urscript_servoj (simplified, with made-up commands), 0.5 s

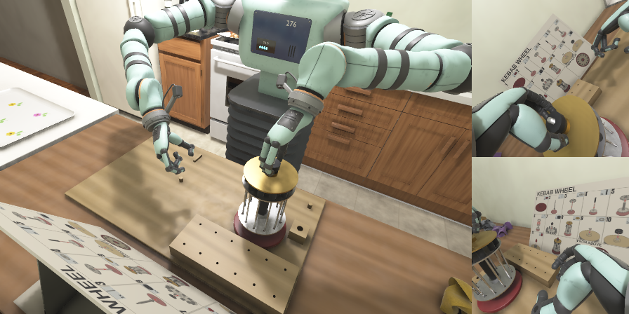R joints 71 43 -77 80 -80 27 -147, 555 -3 150, -26 74 -62, 96 24 -11, 26, tips 13 13 91, 14 66 92, 5 37 62. L joints 74 65 -66 109 84 -80 79, 524 186 219, -1 0 -100, -99 16 1, 35, tips 13 -15 105, 18 -63 106, 3 -62 105. Torso joints 341. Base. Camera 914 287 541, -71 -34 -62, -48 87 7
right: servoj([1.2392, 0.7552, -1.3401, 1.3997, -1.3975, 0.4675, -2.5694])
right: rq_move(174)
right: set_thumb([0.013, 0.013, 0.091])
right: set_index([0.014, 0.066, 0.092])
right: set_middle([0.005, 0.037, 0.062])
left: servoj([1.3002, 1.1312, -1.1439, 1.9043, 1.4636, -1.3892, 1.3853])
left: rq_move(144)
left: set_thumb([0.013, -0.015, 0.105])
left: set_index([0.018, -0.063, 0.106])
left: set_middle([0.003, -0.062, 0.105])
set_torso([0.341])
set_base([0.000, 0.000, 0.0000])

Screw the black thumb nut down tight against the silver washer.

right: servoj([1.2407, 0.7563, -1.3419, 1.4020, -1.3993, 0.4666, -2.5654])
right: rq_move(175)
right: set_thumb([0.013, 0.012, 0.091])
left: servoj([1.6125, 0.8779, -1.4717, 1.7237, 1.8736, -2.1155, 2.7961])
left: set_middle([0.003, -0.063, 0.105])
